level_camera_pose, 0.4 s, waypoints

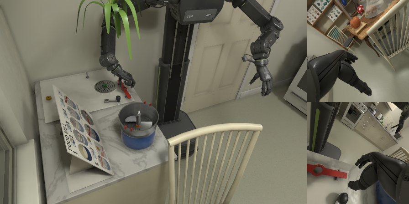R -115 784 1045, 0 100 -1, 100 0 3, 48, tips 13 9 104, 20 69 105, 5 69 105, -8 34 56, -18 33 50. L 567 642 882, 0 100 0, -33 0 94, 81, tips 13 10 103, 18 -89 104, 3 -89 105, -11 -90 102, -24 -88 86. Base. Camera 898, 4 65 76, 100 -6 0
R471696511500600499600500503048t500500500i500500500m500500500r500500500l500500500 L642660470500600500467500594081t500500500i500500500m500500500r500500500l500500500 B500500500

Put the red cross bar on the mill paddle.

R464707533500600500590500543048
